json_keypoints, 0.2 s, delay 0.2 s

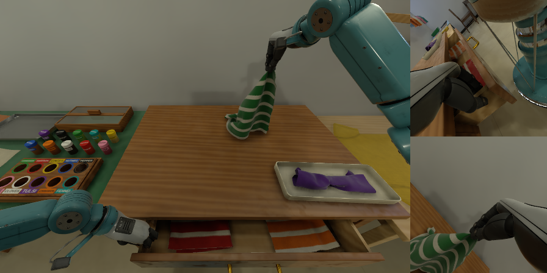R 690 -211 1145, 33 -3 -94, 93 14 32, 0, tips 14 45 125, 21 51 126, 3 47 125. L 299 185 769, 0 -1 -100, 0 100 -1, 4, tips 15 -38 124, 21 -57 125, 5 -58 124. Base. Head 0 42. Camera 176 0 1308, 74 0 -67, 0 -100 0
{"right": {"points": [650.2, -207.3, 1258.6, 680.7, -212.5, 1142.2, 699.4, -209.6, 1148.7], "thumb": [14.1, 44.7, 125.0], "index": [21.4, 50.7, 125.8], "middle": [2.8, 47.0, 125.4]}, "left": {"points": [298.8, 186.0, 889.4, 298.7, 197.6, 769.4, 298.6, 173.1, 769.5], "thumb": [15.2, -37.9, 123.7], "index": [21.1, -57.0, 125.3], "middle": [4.8, -57.7, 124.4]}, "base": [0.0, 0.0, 0.000], "head": [0.001, 0.734]}

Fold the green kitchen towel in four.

{"right": {"points": [634.2, -192.0, 1297.3, 664.4, -213.3, 1182.7, 682.4, -206.2, 1187.9], "thumb": [18.7, 76.8, 109.8], "index": [18.8, 28.8, 114.8], "middle": [5.1, 36.8, 119.3]}, "left": {"points": [299.3, 185.8, 889.5, 299.2, 195.2, 769.4, 299.2, 175.2, 769.5], "thumb": [16.0, -58.7, 115.6], "index": [19.5, -41.6, 118.3], "middle": [5.0, -51.6, 121.5]}, "base": [-0.1, 0.0, 0.000]}
